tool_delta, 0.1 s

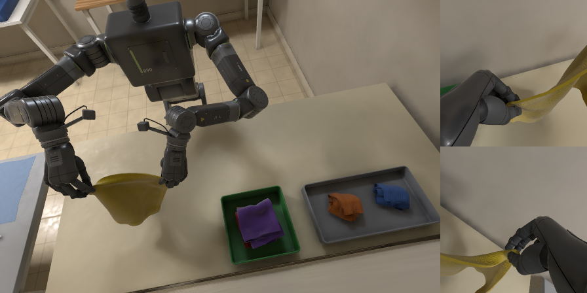R -421 543 201, 4 98 -17, 22 -18 -96, 0, tips 13 44 122, 23 57 126, 4 59 127, -13 50 122, -27 52 109. L -255 659 257, -50 86 -9, -18 0 98, 0, tips 15 -41 125, 22 -52 126, 2 -49 125, -12 -47 122, -28 -49 109. Base. Camera 910, -9 87 49, 99 10 0

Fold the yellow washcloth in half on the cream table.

R496505513504500499500t505524487i497482492m500487494r500500500l500500500 L497487486500488502500t504465482i497521490m502509495l500500500 B500500500
